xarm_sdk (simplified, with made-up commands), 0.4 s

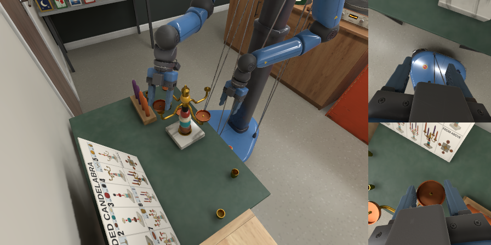R 602 165 1020, 36 30 -88, 64 -77 0, 55. L 267 191 851, 26 5 -96, 17 -98 0, 68. Base. Camera 783 640 1519, -33 -55 -77, -86 51 0
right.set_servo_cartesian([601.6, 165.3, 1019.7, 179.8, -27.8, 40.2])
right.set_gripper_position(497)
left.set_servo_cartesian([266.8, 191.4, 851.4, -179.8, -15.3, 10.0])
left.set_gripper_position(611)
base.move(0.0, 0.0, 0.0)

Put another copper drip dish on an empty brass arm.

right.set_servo_cartesian([601.6, 164.3, 1010.1, 179.8, -28.1, 40.2])
right.set_gripper_position(407)
left.set_servo_cartesian([266.4, 190.9, 851.7, -179.8, -15.3, 10.0])
base.move(-0.1, 0.0, 0.0)
